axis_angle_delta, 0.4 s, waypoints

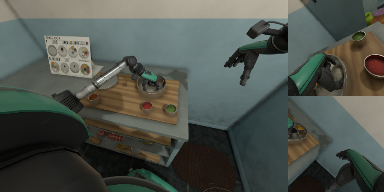R 581 -80 255, 0 0 -100, 91 42 0, 96, tips 15 -12 123, 21 106 124, 4 106 125, -13 107 122, -28 104 102. L 531 261 57, 0 0 -100, -59 81 0, 36, tips 14 -12 124, 16 -82 126, 6 -45 62, -10 -43 56, -22 -42 51. Base. Camera 113 42 505, 57 38 -73, 50 -86 -5

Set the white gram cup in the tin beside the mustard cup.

right position: 0.1 0.0 0.0
left position: 0.0 0.0 0.6; gripper: 4.1; thumb: 0.0 0.4 0.0; index: 0.0 -0.2 0.0; middle: 0.0 0.1 0.5; ring: 0.0 0.2 0.4; little: 0.1 0.2 0.3
base: 0.0 0.0 0.0
